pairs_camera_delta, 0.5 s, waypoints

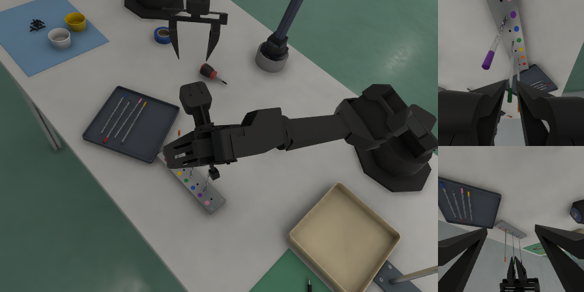R -64 -222 780, -8 90 42, 99 2 15, 66. L -52 7 666, -30 4 95, -91 28 -30, 13. Camera 713, 14 -53 -84

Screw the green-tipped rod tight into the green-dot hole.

R: position x=+0 y=+0 z=+0 rotation rx=+0.1 ry=+0.0 rz=+0.0 | L: position x=+2 y=-7 z=-18 rotation rx=+5.1 ry=-23.1 rz=-36.3 grip=-1
